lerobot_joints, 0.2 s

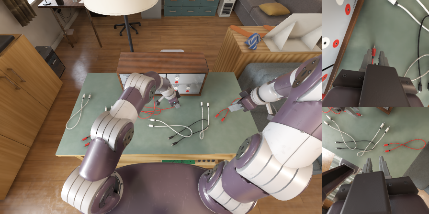R joints 37 10 17 111 34 42 -103, 413 -339 233, 28 24 -93, 64 -77 -1, 24. L joints -24 63 10 65 39 31 -84, 566 -106 31, 10 -40 -91, -97 -25 1, 24. Torso joints 716. Base. Head 0 55. Camera 41 -2 783, 56 0 -83, 0 -100 0
{"right_j1.pos": 37.3, "right_j2.pos": 9.5, "right_j3.pos": 17.5, "right_j4.pos": 110.9, "right_j5.pos": 34.4, "right_j6.pos": 41.7, "right_j7.pos": -103.0, "right_grip.pos": 25, "left_j1.pos": -23.6, "left_j2.pos": 63.2, "left_j3.pos": 10.5, "left_j4.pos": 65.1, "left_j5.pos": 39.3, "left_j6.pos": 31.0, "left_j7.pos": -84.5, "left_grip.pos": 25, "t1.pos": 716.2, "forward.pos": 0.0, "left.pos": 0.0, "turn_left.pos": 0.0, "pan.pos": -0.1, "tilt.pos": 55.0}

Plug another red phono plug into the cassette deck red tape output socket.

{"right_j1.pos": 37.3, "right_j2.pos": 9.5, "right_j3.pos": 17.5, "right_j4.pos": 111.0, "right_j5.pos": 34.5, "right_j6.pos": 41.7, "right_j7.pos": -103.1, "right_grip.pos": 25, "left_j1.pos": -23.4, "left_j2.pos": 64.9, "left_j3.pos": 10.9, "left_j4.pos": 63.6, "left_j5.pos": 40.7, "left_j6.pos": 29.8, "left_j7.pos": -85.2, "left_grip.pos": 25, "t1.pos": 716.2, "forward.pos": 0.0, "left.pos": 0.0, "turn_left.pos": 0.0, "pan.pos": 0.0, "tilt.pos": 55.1}
